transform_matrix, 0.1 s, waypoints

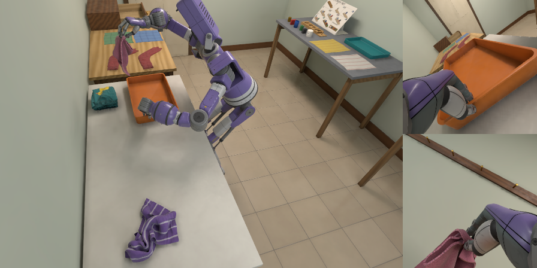R 580 -55 472, 72 19 -67, 64 18 74, 4, tips 13 37 124, 21 56 127, 2 57 127, -14 50 123. L 511 128 51, -1 -10 -99, 1 99 -10, 0, tips 16 -41 124, 21 -55 126, 5 -55 125, -13 -57 121. Base. Camera 569 1266 1034, -23 -66 -71, -96 28 5
right matrix: -0.258 0.644 0.720 0.580 0.966 0.175 0.189 -0.055 -0.004 0.745 -0.667 0.472; gripper: 0.004; thumb: 0.013 0.037 0.124; index: 0.021 0.056 0.127; middle: 0.002 0.057 0.127; ring: -0.014 0.050 0.123
left matrix: -1.000 0.009 -0.006 0.511 0.010 0.995 -0.103 0.128 0.005 -0.103 -0.995 0.051; gripper: 0.000; thumb: 0.016 -0.041 0.124; index: 0.021 -0.055 0.126; middle: 0.005 -0.055 0.125; ring: -0.013 -0.057 0.121
base: 0.000 0.000 0.000

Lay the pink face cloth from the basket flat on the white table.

right matrix: -0.259 0.651 0.713 0.580 0.966 0.177 0.189 -0.056 -0.003 0.738 -0.675 0.472; gripper: 0.000; thumb: 0.020 0.072 0.107; index: 0.019 0.030 0.115; middle: 0.004 0.043 0.120; ring: -0.013 0.047 0.122
left matrix: -1.000 0.028 -0.003 0.509 0.028 0.995 -0.098 0.121 0.000 -0.098 -0.995 0.052; thumb: 0.017 -0.056 0.118; index: 0.020 -0.046 0.122; middle: 0.004 -0.052 0.124
